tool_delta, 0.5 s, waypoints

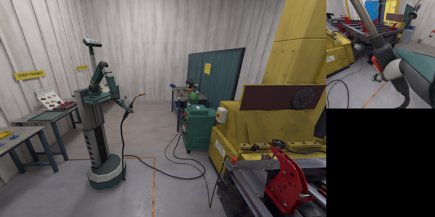R -351 577 1312, 52 82 23, 46 -4 -89, 11, tips 16 28 128, 29 69 124, 5 39 99. Base. Camera 1804, 0 37 93, 100 0 0

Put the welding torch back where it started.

R503502499499500500489t499513498i500500500m501491489 B648515618
